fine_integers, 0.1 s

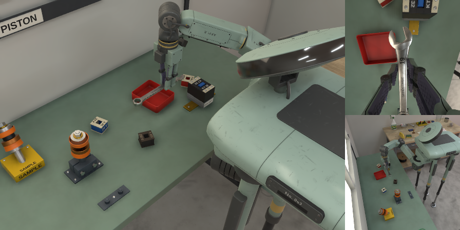R 599 -87 152, -1 1 -100, -100 -3 1, 21. Base. Camera -133 660 978, 50 -53 -69, -70 -71 4
59900,-8718,15179,-22487,21884,177,2074,0,0,0

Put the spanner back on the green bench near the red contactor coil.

61080,-13661,14463,-20658,23681,-12,955,5,-3,-1
